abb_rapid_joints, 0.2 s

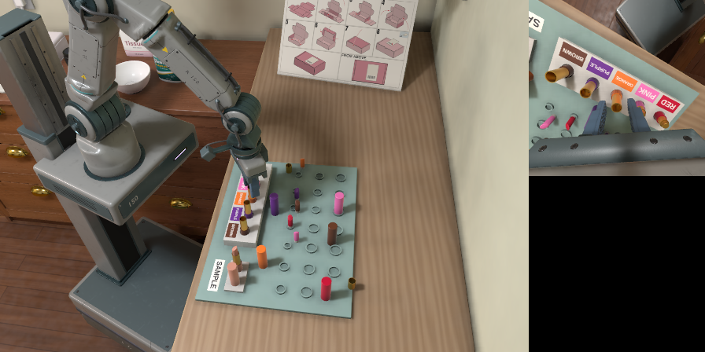R joints 4 20 15 123 -8 38 -39, 462 63 77, 0 1 -100, -82 58 0, 32. Torso joints 515. Camera 927 -548 912, -39 57 -72, 86 51 -6
MoveAbsJ [4.2,19.5,15.0,122.9,-7.6,38.2,-38.9], vmax, fine, tool0;
g_MoveTo 32.4;
Set_torso [514.6];

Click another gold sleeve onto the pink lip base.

MoveAbsJ [5.3,16.7,15.7,120.6,-6.1,43.1,-40.6], vmax, fine, tool0;
